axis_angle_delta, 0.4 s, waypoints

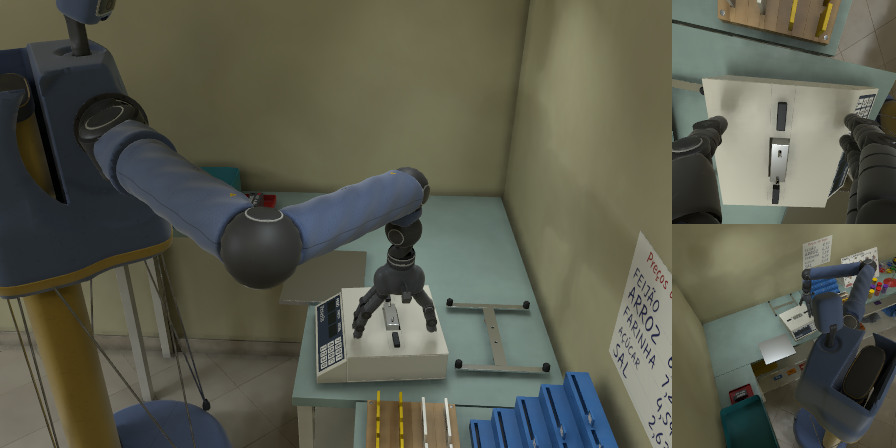R 555 -584 132, 0 6 -100, -92 40 2, 150, tips 0 -85 178, 15 87 179, -15 87 179. Base. Camera -79 -1553 1048, 39 78 -49, 89 -45 -1

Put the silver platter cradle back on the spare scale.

position: 1.6 -0.2 2.1; rotation: -0.49 0.07 -0.87 0.9; gripper: 14.6; thumb: 0.0 0.3 -0.2; index: 0.0 -0.5 -0.1; middle: 0.0 -0.5 -0.1
base: 0.0 0.0 0.0
